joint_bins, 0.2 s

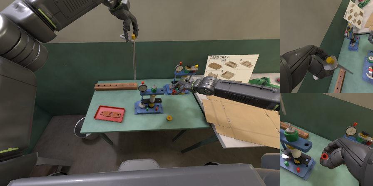R joints 95 73 -116 113 62 -28 66, 517 -253 226, 3 42 -91, 100 -2 2, 14, tips 13 24 104, 20 51 105, 5 51 105, -8 35 48, -18 35 44. L joints 112 16 -88 62 99 -71 10, 626 10 514, -1 0 -100, -79 62 1, 35, tips 9 -14 104, 21 -61 105, 5 -62 105, -8 -36 47, -18 -35 43. Torso joints 784. Base. Head -3 50. Camera 132 -6 689, 64 -3 -77, -5 -100 0

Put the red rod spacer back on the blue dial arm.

135 114 139 134 123 104 145 2 128 128 128 128 128 128 128 128 128 128 128 128 128 128 128 133 104 129 105 125 122 138 63 128 128 128 128 128 128 128 128 128 128 128 128 128 128 128 128 128 128 128 128 128
